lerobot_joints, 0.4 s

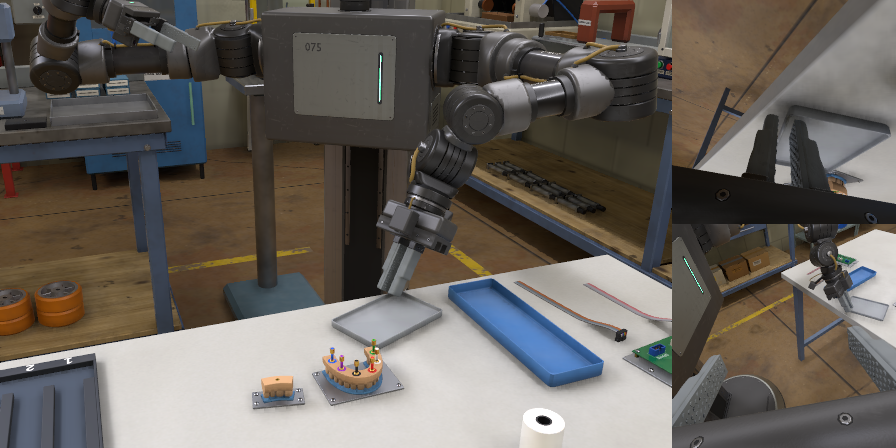R joints 75 63 -26 122 -66 51 -97, 378 -226 340, -8 90 -42, 99 13 10, 110. L joints 94 44 -102 116 -55 -22 -55, 570 201 22, 47 -28 -84, 51 86 0, 13. Torso joints 607. Camera 1464 377 480, -89 -26 -37, -28 96 0
{"right_j1.pos": 75.3, "right_j2.pos": 63.4, "right_j3.pos": -25.6, "right_j4.pos": 122.4, "right_j5.pos": -65.6, "right_j6.pos": 50.9, "right_j7.pos": -97.2, "right_grip.pos": 100, "left_j1.pos": 93.8, "left_j2.pos": 43.8, "left_j3.pos": -101.6, "left_j4.pos": 116.1, "left_j5.pos": -54.5, "left_j6.pos": -22.2, "left_j7.pos": -54.6, "left_grip.pos": 11, "t1.pos": 606.5}

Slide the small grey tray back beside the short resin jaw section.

{"right_j1.pos": 75.3, "right_j2.pos": 63.4, "right_j3.pos": -25.6, "right_j4.pos": 122.4, "right_j5.pos": -65.6, "right_j6.pos": 50.9, "right_j7.pos": -97.2, "right_grip.pos": 100, "left_j1.pos": 93.6, "left_j2.pos": 43.8, "left_j3.pos": -101.6, "left_j4.pos": 116.2, "left_j5.pos": -54.3, "left_j6.pos": -22.9, "left_j7.pos": -54.8, "left_grip.pos": 9, "t1.pos": 606.5}
